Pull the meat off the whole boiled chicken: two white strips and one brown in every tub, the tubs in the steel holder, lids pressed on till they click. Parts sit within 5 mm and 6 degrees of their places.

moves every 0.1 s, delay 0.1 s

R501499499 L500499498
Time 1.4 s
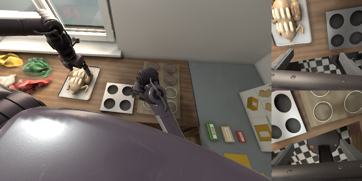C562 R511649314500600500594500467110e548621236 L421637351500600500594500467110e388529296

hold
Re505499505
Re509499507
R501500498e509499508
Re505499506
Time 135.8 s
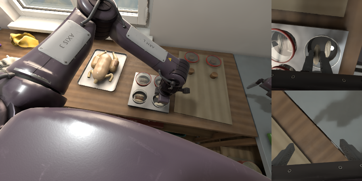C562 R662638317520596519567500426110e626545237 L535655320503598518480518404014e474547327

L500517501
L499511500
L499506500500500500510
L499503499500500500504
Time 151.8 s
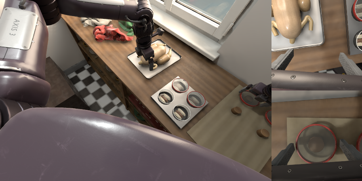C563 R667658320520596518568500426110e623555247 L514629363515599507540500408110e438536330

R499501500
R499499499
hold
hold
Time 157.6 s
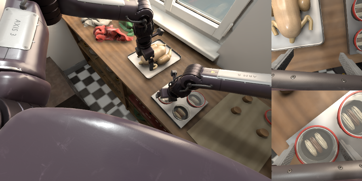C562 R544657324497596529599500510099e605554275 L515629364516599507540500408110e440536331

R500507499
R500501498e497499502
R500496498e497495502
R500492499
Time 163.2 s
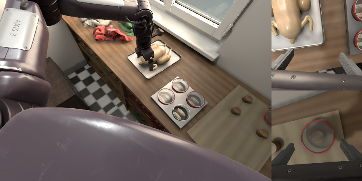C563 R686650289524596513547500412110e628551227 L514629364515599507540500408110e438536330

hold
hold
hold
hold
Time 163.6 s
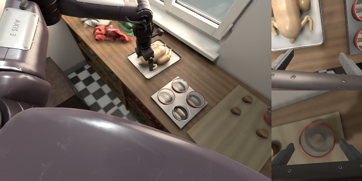C562 R687652290524596513547500412110e628551227 L514629364515599507540500408110e439536330

R498499499
R497498499
hold
hold
hold
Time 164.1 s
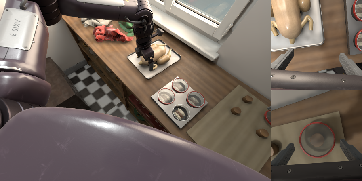C562 R687651290524596513547500412110e628551227 L514629364515599507540500408110e439536330

R500503500
R501508500
R503514501
R504517501
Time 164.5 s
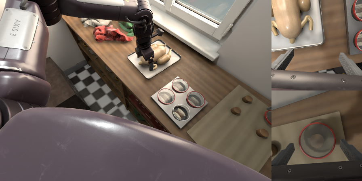C562 R687653290524596513547500412110e628552228 L514629364515599507540500408110e439536330

R503514501
R501509501500500500480
R500504500
R499501499
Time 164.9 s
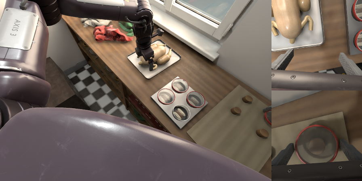C563 R689660291524596513547500412110e627556233 L514629364515599507540500408110e438536330

hold
hold
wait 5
R498498499
R498491499
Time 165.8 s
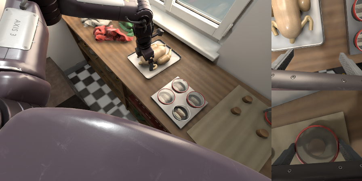C562 R689661291524596513547500412099e627556233 L514629364515599507540500408110e439536330

R497482499
R488471500500498500500
R477466501500495500500
R459475501500491500500e503485474 Le504501500
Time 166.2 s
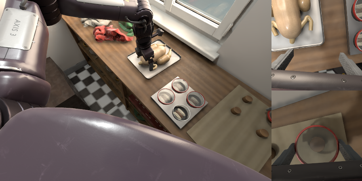C563 R686652291524596514549500413099e628551225 L514629363515599507540500408110e438536330

R444489502500488500500
R437497503500487500500
R437498504500486500500
R437497504500486501500
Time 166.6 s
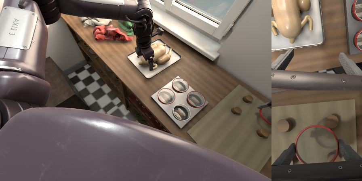C562 R666646292522596517562500421099e629548216 L514628364516599507540500408110e439535330

R437497504500486501500
R437498504500486500500
R436498503500487500500e501498506
R436497503500487500500e501496510
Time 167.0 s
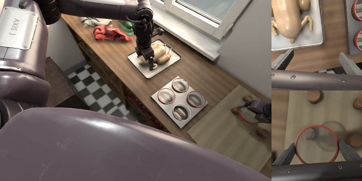C562 R636646294518596522579500438099e628548211 L515628364515599507540500408110e439536330

R437497503500486500500e501496515
R437498503499486501500
R438497504500486501500
R437497503500486500500
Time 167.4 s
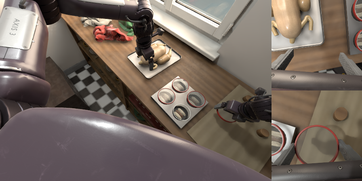C562 R612645296513596525588500453099e629547216 L515628364515599507540500408110e439536330

R437497503500486500500
R437497503500486500500e495496546
R437498503500486500500e490495551
R440499503500487500500e486498553
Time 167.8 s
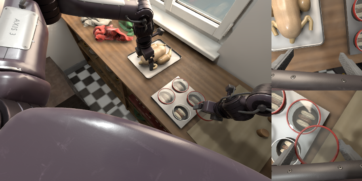C562 R581644297507596527597499476099e627546237 L515628364515599507540500408110e439535330

R447502503500488501500e484501546
R465506504500492501500
R483509503
R495507501
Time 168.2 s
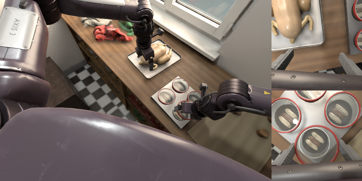C563 R563645298503596527599500490099e622547250 L515629363516599507540500408110e440536330

R500502500500500500500
R500500499
hold
hold
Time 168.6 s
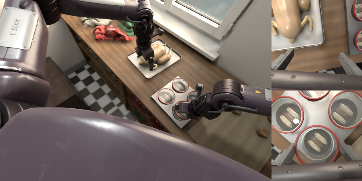C563 R562648299503596527600500490099e621548253 L515629364516599507540500408110e439536330

hold
R500499499
R501499499
hold
hold
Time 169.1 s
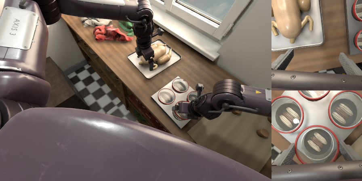C563 R562647299503596527600500490099e621548252 L515629364516599507540500408110e439536330

R499500499
hold
R499503499
R500508499
R500511499
R500513499
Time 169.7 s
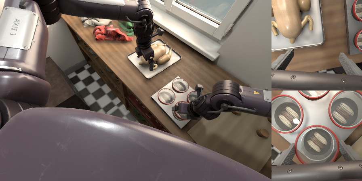C563 R562650299503596527600500490099e621550253 L515629364516599507540500408110e439536330

R500511499
R499508499
R499505499
R499504499
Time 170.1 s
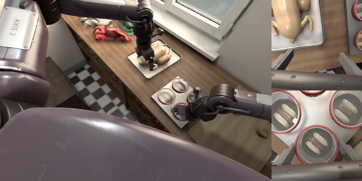C563 R562655299503596527600500490099e621552253 L515629364516599507540500408110e439536330

R499504499
R499504499
R500503499
hold
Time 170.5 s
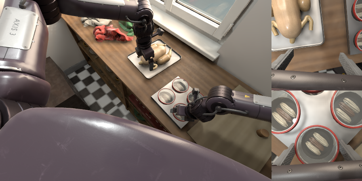C562 R562656299503596527600500490099e621553253 L515629364516599507540500408110e439536330

hold
R500505499
R500508499
R500511499
R500513499
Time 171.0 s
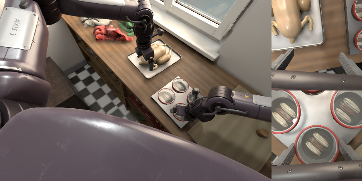C562 R562657300503596528600500490099e621554254 L515629364516599507540500408110e440536330

R500513499
R500511499
R500505498
R500499498e498496502
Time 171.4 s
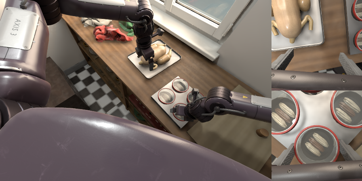C562 R563657300503596528599499490099e621554254 L515629364516599507540500408110e440536331

R500494498
R499490498
R499491498
R499496499
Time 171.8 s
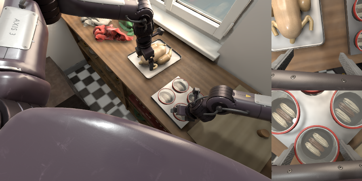C563 R562655299503596527600500490098e621552253 L515628363515599507540500408110e439535329

hold
hold
hold
hold
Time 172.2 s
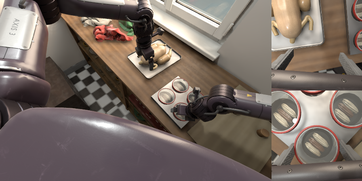C563 R562654299503596527600500490098e621551253 L515628364516599507540500408110e439535330

R499502499
R500506499500500500512
R500508499
R500507499
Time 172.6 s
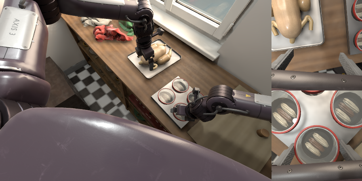C563 R562656299503596527600500490098e621552254 L515628364516599507540500408110e439535330

R499504499
hold
hold
hold
hold
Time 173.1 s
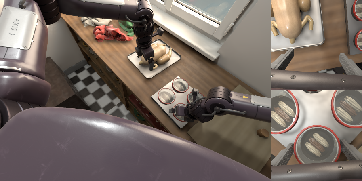C563 R562658299503596527600500490110e620553254 L515628364516599507540500408110e439535330

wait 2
R500498499
R500493499
R499485500
R499473500
R500463500e503481496
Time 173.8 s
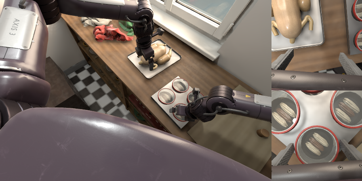C563 R562653299503596527600500490110e621550252 L515628364516599507540500408110e439535330

R505456503e503474493
R511455508
R516460514
R519466516
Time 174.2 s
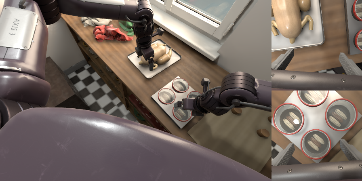C563 R566634302503596528600500490110e623540247 L515628364516599507540500408110e439535330

R516476513
R510486508
R504493503
hold
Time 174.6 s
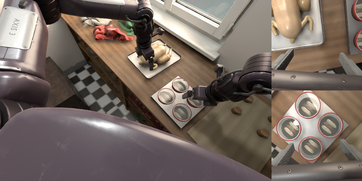C563 R572625307503596527600500490110e624538243 L515628364515599507540500408110e439535330

R499499499
hold
hold
hold
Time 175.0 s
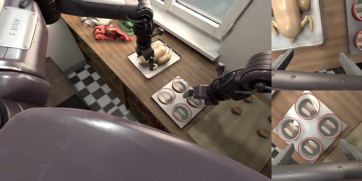C563 R572625307503596527600500490110e624538243 L515628364516599507540500408110e439535330

hold
hold
hold
hold
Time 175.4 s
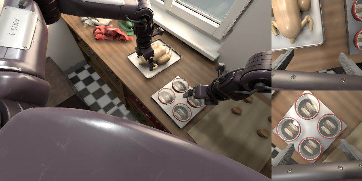C563 R572625307503596527600500490110e624538243 L515628364516599507540500408110e439535330

done
